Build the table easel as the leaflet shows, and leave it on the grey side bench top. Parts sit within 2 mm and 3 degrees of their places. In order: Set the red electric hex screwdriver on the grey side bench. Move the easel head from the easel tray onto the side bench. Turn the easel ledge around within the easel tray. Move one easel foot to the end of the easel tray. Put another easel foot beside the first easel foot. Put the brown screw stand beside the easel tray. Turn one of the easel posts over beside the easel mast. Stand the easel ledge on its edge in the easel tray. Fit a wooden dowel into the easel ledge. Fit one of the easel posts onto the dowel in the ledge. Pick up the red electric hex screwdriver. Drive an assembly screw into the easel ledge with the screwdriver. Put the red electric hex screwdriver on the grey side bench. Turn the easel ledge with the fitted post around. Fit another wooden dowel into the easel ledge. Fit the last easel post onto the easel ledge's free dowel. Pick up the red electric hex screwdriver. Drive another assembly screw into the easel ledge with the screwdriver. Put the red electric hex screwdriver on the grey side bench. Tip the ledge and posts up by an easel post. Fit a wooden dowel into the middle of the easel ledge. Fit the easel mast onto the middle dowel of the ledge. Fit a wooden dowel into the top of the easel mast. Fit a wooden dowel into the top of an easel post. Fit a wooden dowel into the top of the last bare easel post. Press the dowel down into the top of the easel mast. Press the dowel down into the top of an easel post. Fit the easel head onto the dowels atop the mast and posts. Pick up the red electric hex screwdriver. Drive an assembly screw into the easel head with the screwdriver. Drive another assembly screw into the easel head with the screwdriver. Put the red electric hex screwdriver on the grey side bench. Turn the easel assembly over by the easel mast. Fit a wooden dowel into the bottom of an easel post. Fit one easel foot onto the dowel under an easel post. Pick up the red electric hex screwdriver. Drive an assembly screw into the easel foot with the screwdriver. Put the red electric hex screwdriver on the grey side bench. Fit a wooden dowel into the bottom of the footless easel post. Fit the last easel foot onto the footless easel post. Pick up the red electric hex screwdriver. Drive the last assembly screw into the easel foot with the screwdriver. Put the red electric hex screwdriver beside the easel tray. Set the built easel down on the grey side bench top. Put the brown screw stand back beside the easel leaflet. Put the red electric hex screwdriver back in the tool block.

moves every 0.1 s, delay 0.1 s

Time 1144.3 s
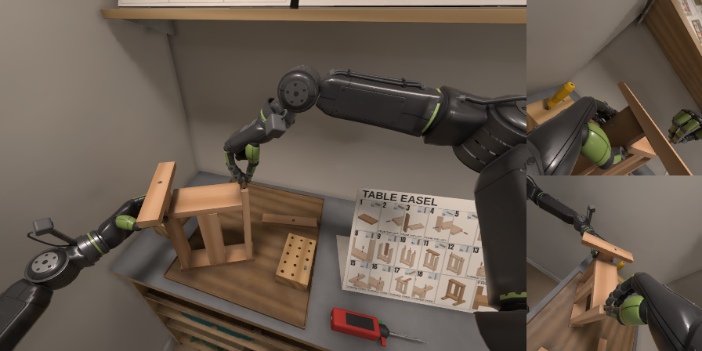C538 R488575343501600498404501527000t515541625i524555626m506553626r490540562l478540556e582534312 L439596340598500520520502402053t515486624i521418625m504418625r488418622l473423609e384607232 E487538

R501502499
R501502499
R501501499
R501499499 L501499499500500500500
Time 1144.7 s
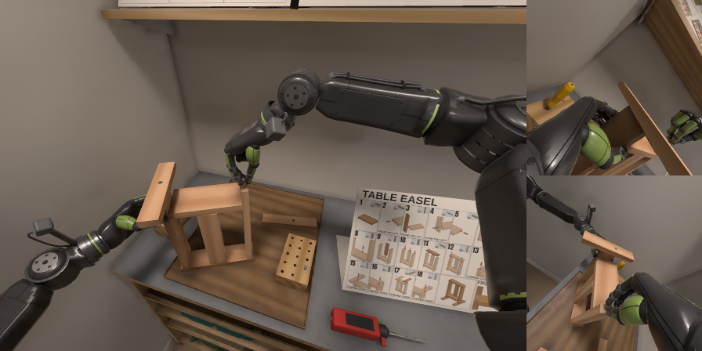C538 R488576343501600498404501526000t515541625i524555626m506553626r490540562l478540556e582535312 L439596340598500520520502402053t515486624i521418625m504418625r488418622l473423609e384608232 E487538

hold
hold
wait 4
R500500499t502519492i498490496m499492495r500501500
Rt505538478i495480491m498482489r500501499l501500499
